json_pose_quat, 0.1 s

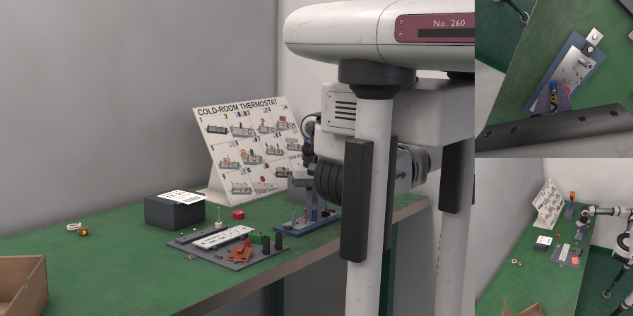R 536 -287 837, 0 1 -100, 69 72 1, 13. Base. Camera -301 830 1284, 69 -69 -21, -71 -70 -1
{"arm": {"position": [0.536, -0.287, 0.837], "rotation": [0.000, -0.372, -0.928, -0.004], "gripper": 0.013}, "base": [0.000, 0.000, 0.000]}

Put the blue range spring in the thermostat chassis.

{"arm": {"position": [0.536, -0.287, 0.836], "rotation": [0.001, -0.373, -0.928, -0.004], "gripper": 0.028}}
